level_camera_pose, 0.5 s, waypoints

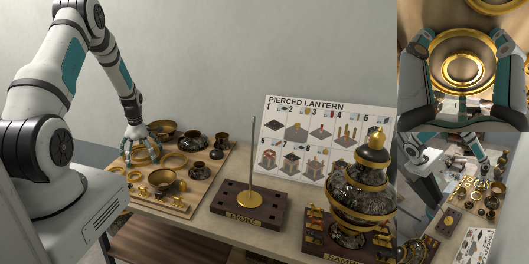R -276 617 957, 0 100 0, -87 0 -49, 158, tips 0 -88 146, 82 -28 147, 52 70 147, -51 69 147, -82 -28 147. Base. Camera 641, -2 48 88, 100 5 0
R431654489500600500413500451158t500500500i500500500m500500500r500500500l500500500 B500500500

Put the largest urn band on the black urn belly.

R431647489500600500413500451143t500503501i486507504m492489504r509490504l514505504
